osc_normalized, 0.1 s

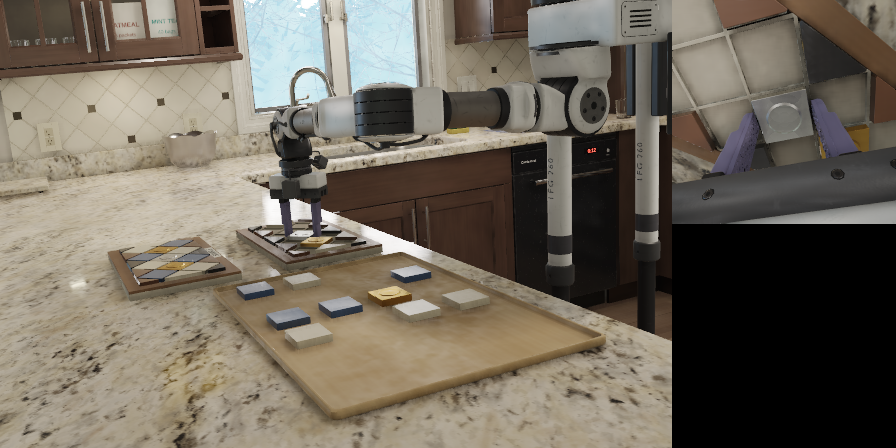R 592 -401 28, 0 0 -100, -64 77 0, 54. Base. Camera 1201 925 348, -45 -87 -21, -88 48 -9

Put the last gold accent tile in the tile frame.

[-0.003, 0.009, 0.038, 0.000, 0.000, 0.000, -0.17, 0.000, 0.000, 0.000]
